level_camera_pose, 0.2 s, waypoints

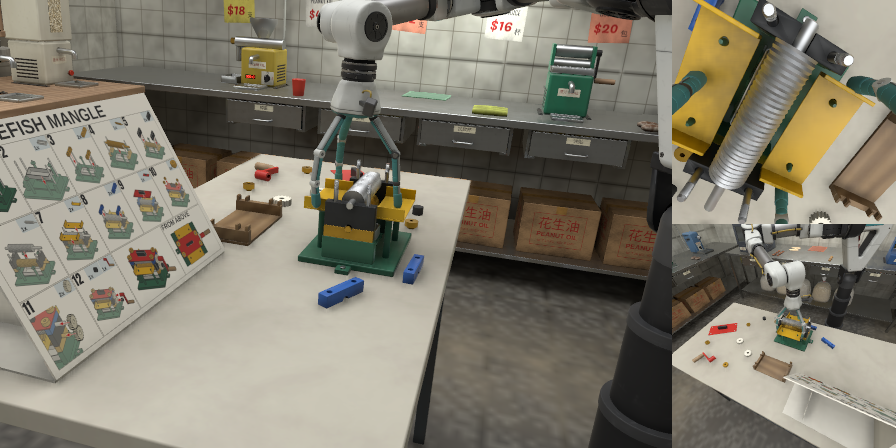R 41 309 1028, -2 100 0, -96 -1 28, 154, tips 0 -91 200, 68 36 199, -73 38 199. Base. Camera 413, 2 34 94, 100 -6 0
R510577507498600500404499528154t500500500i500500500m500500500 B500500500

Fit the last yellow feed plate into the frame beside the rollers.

R510577507498600500404499528153i501500500m499501500
